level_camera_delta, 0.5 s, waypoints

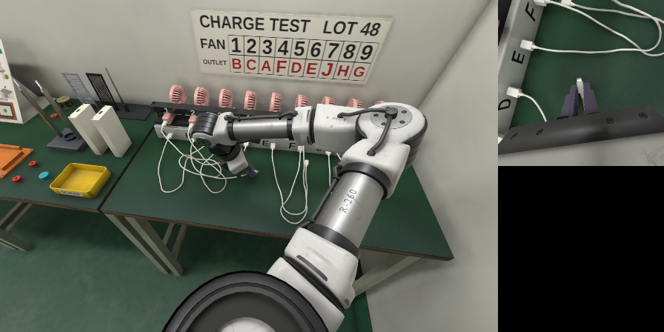R 7 533 445, 47 87 16, 31 0 -95, 11. Base. Camera 1344, 0 75 66, 100 0 0

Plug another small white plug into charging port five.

R538453538500433500489 B500500500
